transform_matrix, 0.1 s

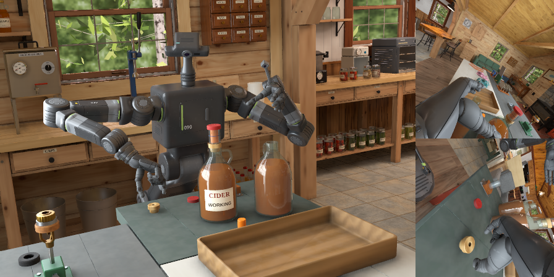R 374 -318 851, 46 -8 -88, 16 99 0, 40, tips 15 9 124, 15 85 125, 6 44 74, -10 40 66, -21 39 60. L 471 77 1131, 26 -92 -30, -97 -23 -12, 96, tips 15 12 123, 21 -106 124, 4 -106 125, -13 -107 122, -28 -104 102. Base. Camera 1828 -832 1375, -87 44 -22, 46 88 -6
right matrix: -0.872 0.156 0.465 0.374 0.137 0.988 -0.076 -0.318 -0.471 -0.003 -0.882 0.851; gripper: 0.040; thumb: 0.015 0.009 0.124; index: 0.015 0.085 0.125; middle: 0.006 0.044 0.074; ring: -0.010 0.040 0.066; little: -0.021 0.039 0.060
left matrix: -0.046 -0.966 0.256 0.471 -0.317 -0.229 -0.921 0.077 0.947 -0.124 -0.295 1.131; gripper: 0.096; thumb: 0.015 0.012 0.123; index: 0.021 -0.106 0.124; middle: 0.004 -0.106 0.125; ring: -0.013 -0.107 0.122; little: -0.028 -0.104 0.102
base: 0.000 0.000 0.000

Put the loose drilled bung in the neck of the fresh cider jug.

right matrix: -0.871 0.156 0.465 0.373 0.137 0.988 -0.076 -0.318 -0.471 -0.003 -0.882 0.839; gripper: 0.031; thumb: 0.015 0.019 0.124; index: 0.016 0.075 0.125; ring: -0.010 0.040 0.065; little: -0.021 0.039 0.059
